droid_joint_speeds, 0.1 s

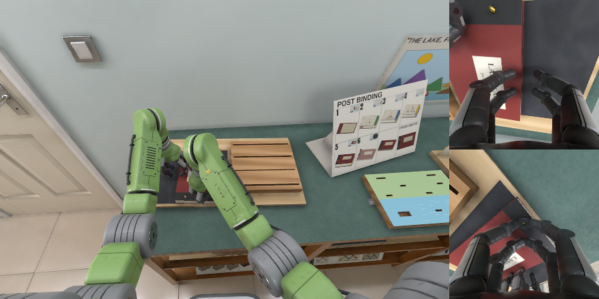R joints -33 -1 54 58 131 135 22, 468 61 52, 5 5 -100, -78 63 -1, 14, tips 18 -15 146, 18 15 145, -18 5 145, -18 -4 145. L joints 1 12 39 58 135 140 36, 567 169 48, 0 -14 -99, 4 99 -14, 27, tips 18 22 146, 18 -21 146, -18 -21 147, -18 21 147. Torso joints 687. Base. Camera 105 -2 729, 63 -2 -77, -2 -100 0

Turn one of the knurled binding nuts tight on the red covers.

[0.00, 0.02, -0.08, 0.09, -0.06, 0.02, 0.47, 1.00, 0.000, 0.000, 0.000, 0.000, 0.000, 0.000, 0.000, 0.000, 0.000, 0.000, 0.000, 0.000, 0.00, 0.00, 0.00, 0.00, 0.00, 0.00, 0.00, 0.74, 0.000, 0.000, 0.000, 0.000, 0.000, 0.000, 0.000, 0.000, 0.000, 0.000, 0.000, 0.000, 0.001, 0.000, 0.000, 0.00]
